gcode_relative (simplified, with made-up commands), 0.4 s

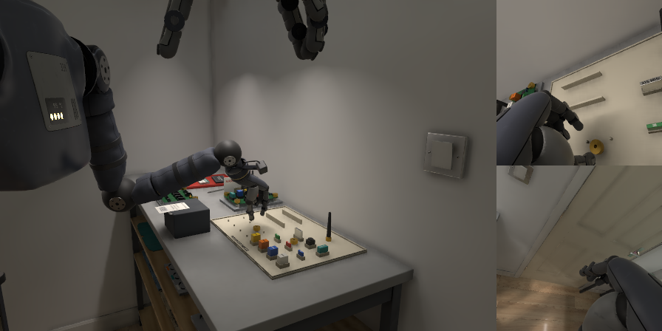R 400 -270 453, 0 0 -100, 100 0 0, 96, tips 15 -12 123, 21 106 124, 4 106 125, -13 107 122, -28 104 102. L 475 369 60, 0 0 -100, -71 -71 0, 19, tips 15 -23 125, 16 -71 125, 6 -43 74, -10 -40 66, -22 -39 60. Base. Camera 390 -574 414, 6 97 -21, 100 -6 0

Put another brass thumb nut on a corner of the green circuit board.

T2 G91 G1 X-0.7 Y-0.2 Z-3.5 A0.0 B0.0 C0.0 S19.0
